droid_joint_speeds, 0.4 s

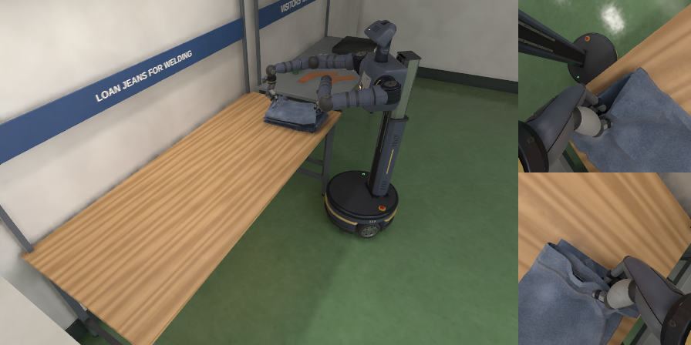R joints 77 40 -76 56 82 -91 51, 607 -318 105, -52 38 -76, 62 -45 -65, 5, tips 24 31 125, 21 54 127, 2 48 127, -13 47 121, -27 49 110. L joints 80 -5 -94 102 -103 88 71, 365 -141 104, 52 -38 -77, 62 -45 64, 3, tips 15 -32 125, 22 -51 126, 1 -50 127, -13 -48 122, -28 -49 109. Torso joints 685. Base. Camera 875 1767 1184, -4 -77 -63, -99 9 -4

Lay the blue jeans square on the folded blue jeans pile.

[-0.04, 0.00, 0.00, -0.04, -0.01, 0.05, -0.04, 1.00, 0.000, 0.000, 0.000, 0.000, 0.000, 0.000, 0.000, 0.000, 0.000, 0.000, 0.000, 0.000, 0.000, 0.000, 0.000, -0.15, -0.01, 0.03, 0.00, -0.14, 0.08, 0.00, 1.00, 0.000, 0.000, 0.000, 0.000, 0.000, 0.000, 0.000, 0.000, 0.000, 0.000, 0.000, 0.000, 0.000, 0.000, 0.000, -0.005, 0.000, 0.000, 0.000]
